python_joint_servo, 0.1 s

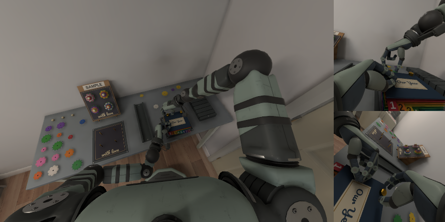R joints 114 7 15 94 -20 -12 -73, 489 -51 72, -1 0 -100, 22 97 0, 28, tips 12 18 105, 20 59 105, 5 59 105, -8 34 55. L joints 23 22 85 102 -66 22 -98, 419 -52 62, 50 -78 -36, -86 -41 -30, 0, tips 12 -36 103, 20 -41 105, 6 -45 107, -9 -35 50. Torso joints 766. Base. Head -6 57. Camera 121 -7 686, 54 -5 -84, -10 -99 0
right.servo_j([1.987, 0.128, 0.256, 1.642, -0.352, -0.217, -1.272])
right.gripper.move(0.028)
right.move_thumb(0.012, 0.018, 0.105)
right.move_index(0.020, 0.059, 0.105)
right.move_middle(0.005, 0.059, 0.105)
right.move_ring(-0.008, 0.034, 0.055)
left.servo_j([0.406, 0.389, 1.476, 1.787, -1.154, 0.384, -1.718])
left.gripper.move(0.000)
left.move_thumb(0.012, -0.036, 0.103)
left.move_index(0.020, -0.041, 0.105)
left.move_middle(0.006, -0.045, 0.107)
left.move_ring(-0.009, -0.035, 0.050)
torso.move(0.766)
base.move(0.000, 0.000, 0.000)
head.move(-0.101, 1.002)

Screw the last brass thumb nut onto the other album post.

right.servo_j([1.923, 0.088, 0.222, 1.458, -0.458, -0.500, -1.445])
right.gripper.move(0.027)
right.move_thumb(0.012, 0.019, 0.105)
left.servo_j([0.405, 0.391, 1.475, 1.776, -1.147, 0.394, -1.714])
left.move_thumb(0.013, -0.038, 0.103)
left.move_index(0.020, -0.040, 0.105)
left.move_middle(0.005, -0.039, 0.104)
